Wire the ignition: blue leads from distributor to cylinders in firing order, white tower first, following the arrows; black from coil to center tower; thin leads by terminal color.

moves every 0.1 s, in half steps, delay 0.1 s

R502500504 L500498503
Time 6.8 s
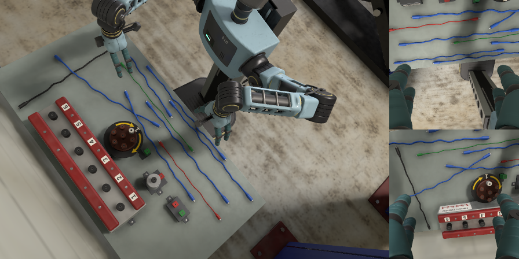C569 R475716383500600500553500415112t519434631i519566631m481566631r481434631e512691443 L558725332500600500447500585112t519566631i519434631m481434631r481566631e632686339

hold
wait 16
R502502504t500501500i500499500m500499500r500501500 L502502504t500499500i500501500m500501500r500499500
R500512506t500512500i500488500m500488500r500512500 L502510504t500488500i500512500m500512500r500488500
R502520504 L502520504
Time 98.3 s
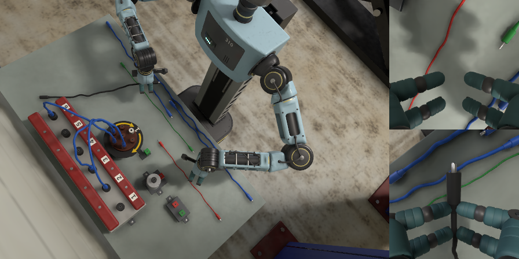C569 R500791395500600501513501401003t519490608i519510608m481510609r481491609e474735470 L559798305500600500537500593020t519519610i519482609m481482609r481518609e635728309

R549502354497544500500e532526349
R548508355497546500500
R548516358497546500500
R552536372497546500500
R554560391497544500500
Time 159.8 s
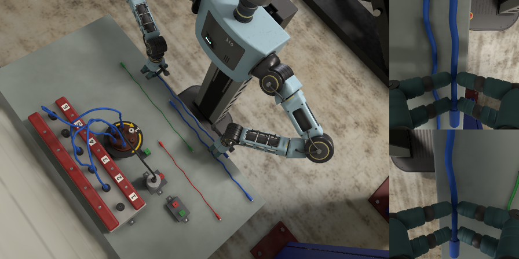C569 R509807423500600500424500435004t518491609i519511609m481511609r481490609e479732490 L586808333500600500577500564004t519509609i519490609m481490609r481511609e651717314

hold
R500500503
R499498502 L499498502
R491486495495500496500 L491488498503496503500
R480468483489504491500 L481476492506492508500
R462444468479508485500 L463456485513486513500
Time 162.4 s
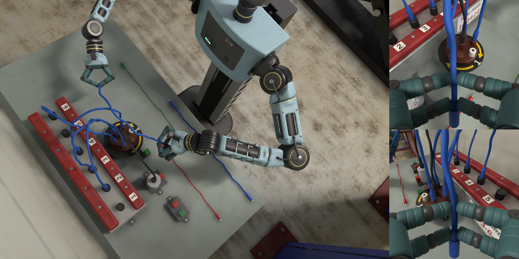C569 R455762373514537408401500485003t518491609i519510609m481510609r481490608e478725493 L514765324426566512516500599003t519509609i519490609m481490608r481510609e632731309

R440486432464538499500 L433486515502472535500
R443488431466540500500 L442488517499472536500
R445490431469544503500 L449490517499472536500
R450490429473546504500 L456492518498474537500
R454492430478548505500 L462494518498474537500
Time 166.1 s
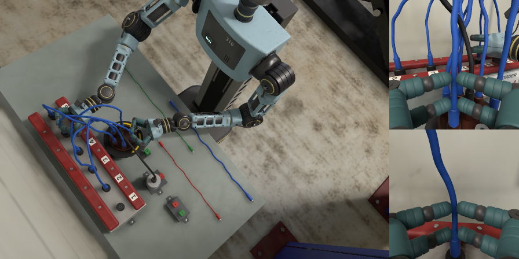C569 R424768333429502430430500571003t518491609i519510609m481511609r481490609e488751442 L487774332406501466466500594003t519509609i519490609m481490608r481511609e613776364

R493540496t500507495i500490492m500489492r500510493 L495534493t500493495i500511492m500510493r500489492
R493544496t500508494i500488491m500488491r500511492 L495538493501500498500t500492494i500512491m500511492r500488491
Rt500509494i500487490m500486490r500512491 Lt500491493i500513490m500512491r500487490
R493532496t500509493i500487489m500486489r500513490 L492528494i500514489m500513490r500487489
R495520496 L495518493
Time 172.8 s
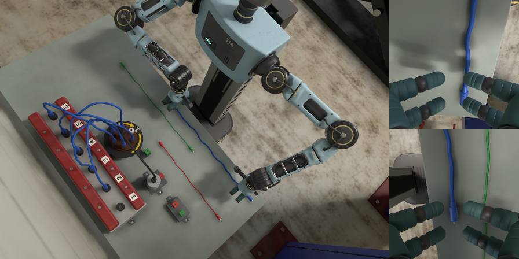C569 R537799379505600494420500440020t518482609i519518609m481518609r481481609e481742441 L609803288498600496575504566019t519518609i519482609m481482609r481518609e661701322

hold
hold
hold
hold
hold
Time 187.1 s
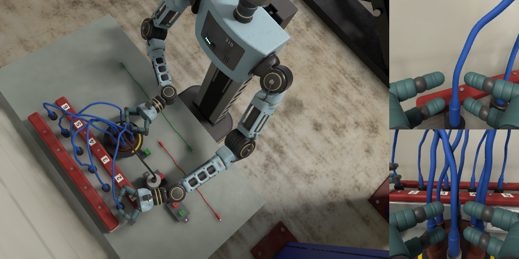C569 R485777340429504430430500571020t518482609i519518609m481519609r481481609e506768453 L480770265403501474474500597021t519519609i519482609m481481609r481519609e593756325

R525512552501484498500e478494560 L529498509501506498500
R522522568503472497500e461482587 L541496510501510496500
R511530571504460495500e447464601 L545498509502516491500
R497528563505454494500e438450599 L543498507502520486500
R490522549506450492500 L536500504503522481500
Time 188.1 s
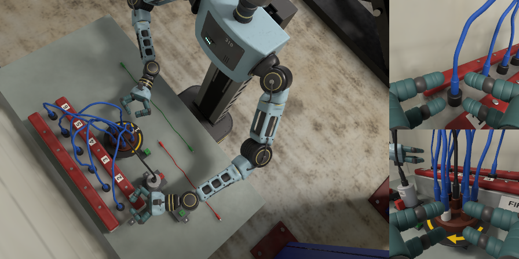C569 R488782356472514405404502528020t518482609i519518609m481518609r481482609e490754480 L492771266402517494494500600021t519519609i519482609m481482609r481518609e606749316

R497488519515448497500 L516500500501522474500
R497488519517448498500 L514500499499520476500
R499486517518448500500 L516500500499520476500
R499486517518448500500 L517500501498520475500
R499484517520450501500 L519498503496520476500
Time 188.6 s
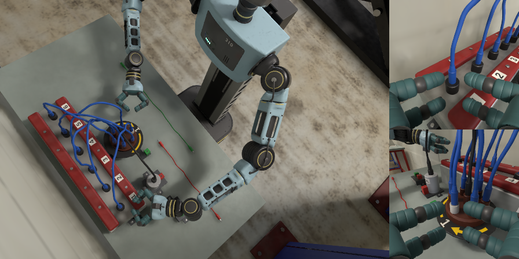C569 R488780359506524403400502494020t518482609i519518609m481518609r481482609e484744485 L494772266406533508508499600021t519519609i519482609m481482609r481518609e605741311

R502484517520450504500 L520498504496518476500
R502482517522450505500 L523496506496518476500
R504484517520450507500 L525496508495518475500
R504484517519450508500 L528496510495520475500
R504482517521450509500 L529496512495520475500
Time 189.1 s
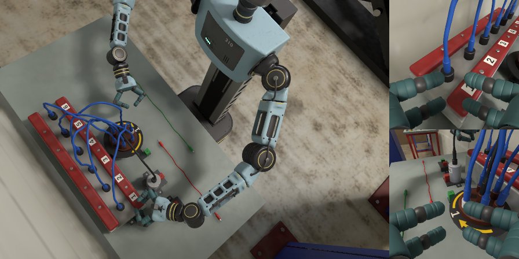C569 R489778362536537414408502462020t518482609i519518609m481518609r481482609e480738484 L499772267414548518520500598021t519519609i519482609m481482609r481518609e603735308

R503482518521450512500 L533494514494518476500
R505482519520450514500 L536494517492518475500
R505482519520452517500 L539492519492518475500
R506480518519452518500 L543490520492518475500
R506480518519452518500 L546490523492518475500
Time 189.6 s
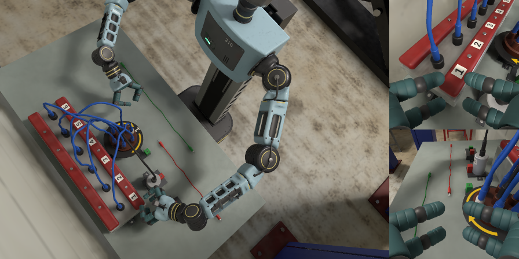C569 R490775366557551436425502434020t518482609i519518609m481518609r481482609e476735476 L505772270426562525532500595021t519519609i519482609m481482609r481518609e604731306

R506482518517452520500 L551488527491518477500e526470488
R505482519516454521500 L555486530491518477500
R505484519516454524500e484470445 L563484534491518477500
R505482519515454526500 L569482539491518477500
R503484518514454527500 L571482543488518477500
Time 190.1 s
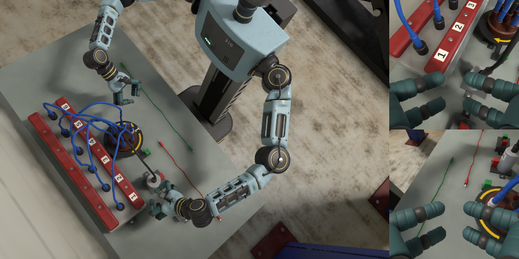C569 R491772370565566462449501414020t518482609i519518609m481518609r481482609e472731466 L516770275440575529543500590021t519519609i519482609m481482609r481518609e611725304

R504484517511454527500 L569484545488518477500
R504486517508454528500 L567488545488518477500
R504486517508454528500 L561490546488518477500
R502488517507456529500 L555494543487518478500
R503488515506456531500 L549498544487518478500
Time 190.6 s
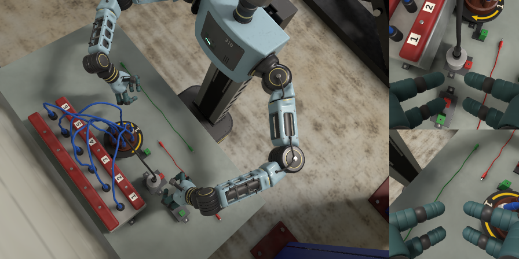C569 R491769373560579487478501403020t518482609i519518609m481518609r481482609e471726458 L529768283455585528553500585021t519519609i519482609m481482609r481518609e621721303

R503488515503456531500 L545502543487518478500
R503490515500456531500 L542504543485518477500
R501492514500456531500 L538506542484516479500
R503494513497456531500 L534510541484516479500
R502494510496456530500e498472480 L532512540484516479500
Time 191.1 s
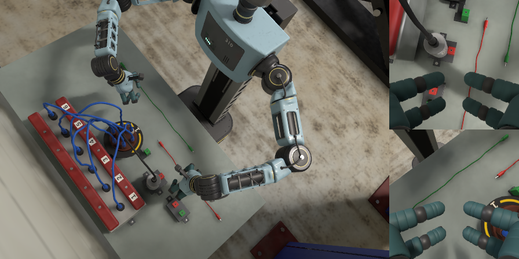C569 R491768376543590503507500400020t518482609i519518609m481518609r481482609e470722452 L538769291471593523562500578021t519519609i519482609m481482609r481518609e626718304

R502496507493456530500e498474483 L529514540484516479500
R502496504493456530500 L526516540483516480500
R500500503490456531500 L523518538481516482500
R503502500488456529500 L520520538481516482500
R502506494487456528500 L519520537481516482500
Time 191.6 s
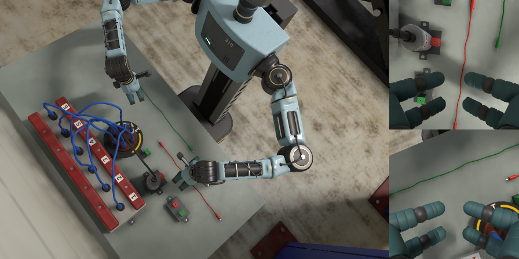C569 R491768377522597508536500407020t518482609i519518609m481518609r481482609e470717449 L543772298486598513570500571021t519519609i519482609m481482609r481518609e627718304

R503510487484456528500 L518522538481516482500
R505518478483456527500 L516524537480516481500
R506520477484462523500 L513520531482512485500
L508512522488508490500
hold
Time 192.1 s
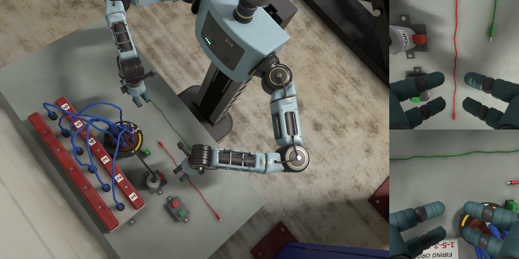C569 R491771373503600502561500421020t518482609i519518609m481518609r481482609e470716447 L547777304498600502577500564021t519519609i519482609m481482609r481518609e624719304

R501502498497496503500
R502500501
hold
hold
B500502500
B500511500
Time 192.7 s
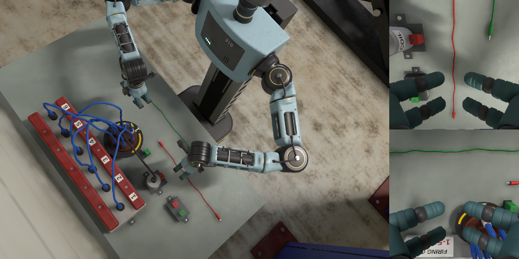C569 R491771373500600500563500423020t518482609i519518609m481518609r481482609e470717446 L547777305500600500578500563021t519519609i519482609m481482609r481518609e624719304

B500524500
B501537500
B501547501
B501554501
B501557500
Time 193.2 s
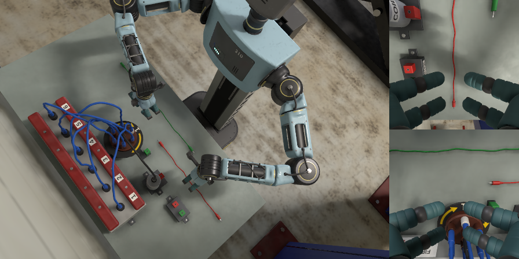C569 R502771359501600500563500423020t518482609i519518609m481518609r481482609e479717435 L558777292500600500578500563021t519519609i519482609m481482609r481518609e633719293

B501557500
B501554500
B500547501
B500538501
B500526500
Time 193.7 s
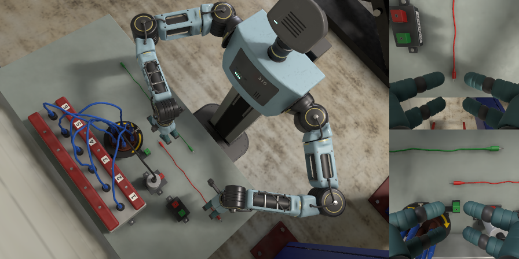C569 R520771337500600500564500423020t518482609i519518609m481518609r481482609e497717413 L576778269500600500578500563021t519519609i519482609m481482609r481518609e651719270

B501513500
hold
hold
hold
L506500500
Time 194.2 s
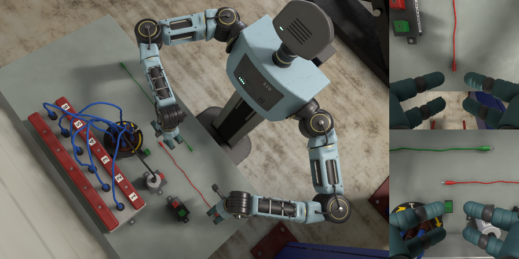C569 R522771334501600500564500423020t518482609i519518609m481518609r481482609e502717407 L578777266500600500578500563021t519519609i519482609m481482609r481518609e655719265

hold
hold
hold
hold
hold
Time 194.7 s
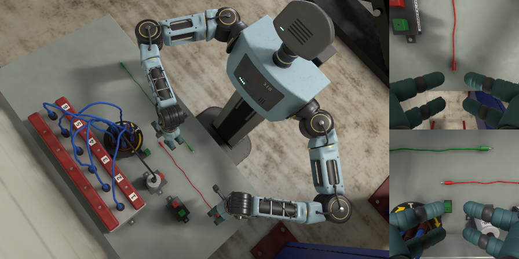C569 R523771333500600500564500423020t518482609i519518609m481518609r481482609e502717407 L579777266500600500578500563021t519519609i519482609m481482609r481518609e656719265

hold
hold
R502500501 L502500501
R500510503e501512498 L500510503e497512500
R500526503e501526498 L500526503e497526500
R500544503e501542498 L500544503e497540500
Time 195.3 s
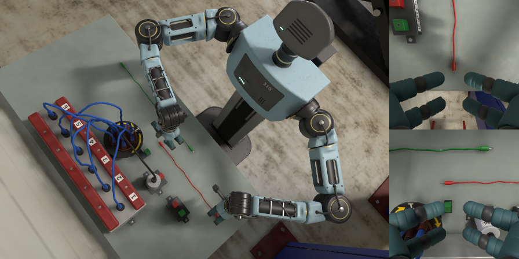C569 R523772333500600500564500423020t518482609i519518609m481518609r481482609e502717407 L579778266500600500578500563021t519519609i519482609m481482609r481518609e656720265

R500556503e501550498 L502554501e497550500
R502556501e501552498 L502556501e497552500
R502552501e501550498 L502552501e497550500
R502546501e501546498 L500546503e497548500
R500540503e500542500 L500540503e497544500
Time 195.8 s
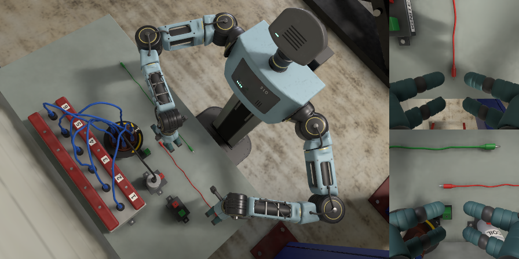C569 R523781333500600500564500423020t518482609i519518609m481518609r481482609e502726407 L579788266500600500578500563021t519519609i519482609m481482609r481518609e656728265

R500540503e500542500 L500538503e496542499
R500542503e498544499 L500540503e497544497
R500548503e498552499 L500548503e498552499
R500552503e498556499 L502552501e498558499
R500546503e498556499 L502548501e498558499
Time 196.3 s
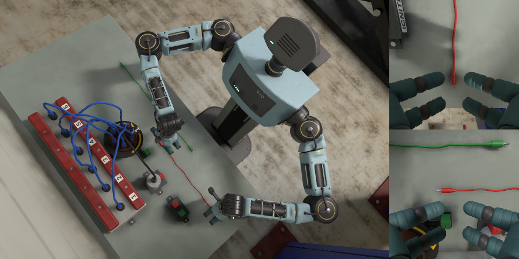C569 R523790333500600500564500423020t518482609i519518609m481518609r481482609e502734407 L579796266500600500578500563021t519519609i519482609m481482609r481518609e655737265

R502532501e500542497 L502532501e500546500
Le497528500
hold
hold
hold
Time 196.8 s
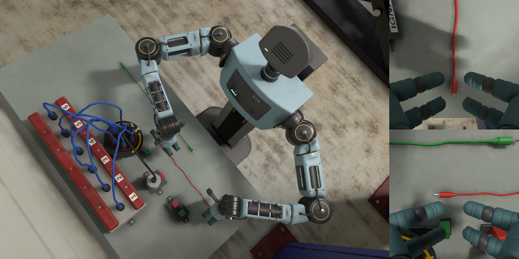C569 R523796333500600500564500423020t518482609i519518609m481518609r481482609e502742407 L579802266500600500578500563021t519519609i519482609m481482609r481518609e656745265

hold
R498524506
R498546509500498500500
R497564510
R497570510499496502500
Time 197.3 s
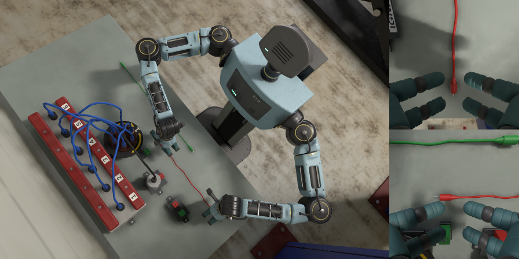C569 R523800334500600500564500423020t518482609i519518609m481518609r481482609e502743407 L579802266500600500578500563021t519519609i519482609m481482609r481518609e656745265

R498574509
R499570507
R500558506
R503540505
R512522510
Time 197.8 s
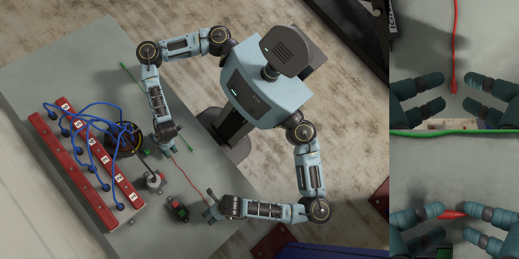C569 R522814335500600500565500424020t518482609i519518609m481518609r481482609e503749408 L579802266500600500578500563021t519519609i519482609m481482609r481518609e656745265

R520512520
R526504525
R526498525
R521488518
R512476510500502500500
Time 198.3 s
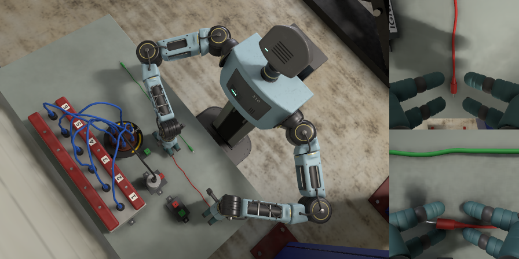C569 R526815338500600500565500424020t518482609i519518609m481518609r481482609e503750410 L579802266500600500578500563021t519519609i519482609m481482609r481518609e656745265

R507468504500514500500
R506466500500526500500e497484495
R507468498501538498500
R508474496501546498500
R507478495500550500500
